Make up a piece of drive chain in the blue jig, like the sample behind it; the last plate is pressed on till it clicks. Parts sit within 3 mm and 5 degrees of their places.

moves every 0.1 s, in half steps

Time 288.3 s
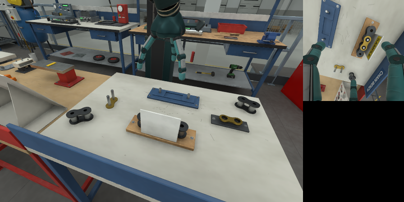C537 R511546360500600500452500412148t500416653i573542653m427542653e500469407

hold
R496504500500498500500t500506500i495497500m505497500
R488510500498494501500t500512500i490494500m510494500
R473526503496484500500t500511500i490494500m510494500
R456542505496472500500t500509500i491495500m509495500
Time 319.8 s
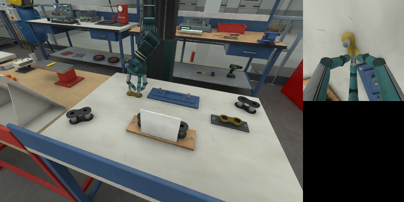C537 R483597406499600500592500538016t500483653i514508653m486508653e497544479

R500506500t500505500i495497500m505497500
Rt500505500i495497500
Rt500505500i499499500m500500499
Rt500506497i491495495m509495495
Rt500519489i475486482m525485482
Rt500529479i464479467m537479467
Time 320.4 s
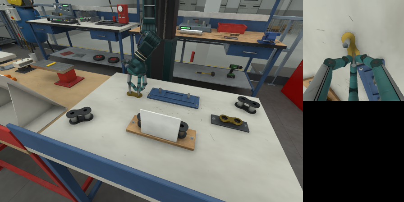C537 R483598406499600500592500538008t500488652i511506653m489506652e497544479

Rt500531476i462478462m539478462
R500496500t500530477i462478463m538478463
R500488500t500530478
R500478500m538478464
R499468498
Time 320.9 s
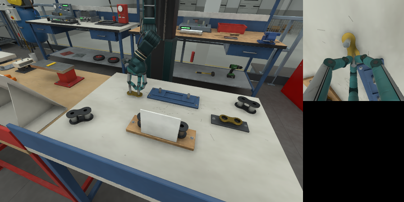C537 R483596407500600500592500538007t500489651i510506652m490506652e497544479

R499462498
R500474500
hold
hold
R500498500
R500496500
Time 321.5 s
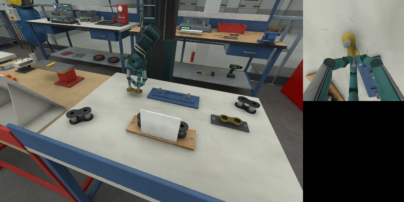C537 R483591406500600500592500538007t500489651i510506652m490506652e497544478

R508490497
R518482495
R541470490501500502500
R562462486
R584456479
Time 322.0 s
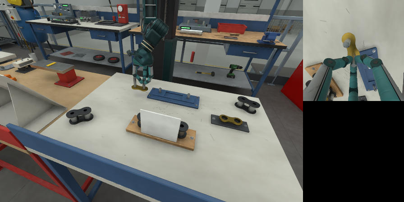C537 R493585404499600500592501538007t500489651i510506652m490506652e499543475

R598456478503500501500
R608462479
R611474484503500501500
R613490487503500501500
R612504490503500501500
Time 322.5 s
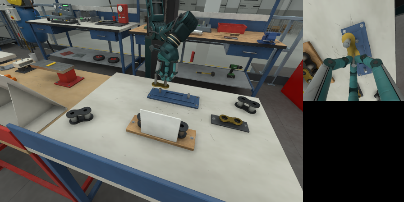C537 R521579400498600502592501538007t500489651i510506652m490506652e509539464

R598524494
R581540496501498502500
R554548499
R532546501
R513534501
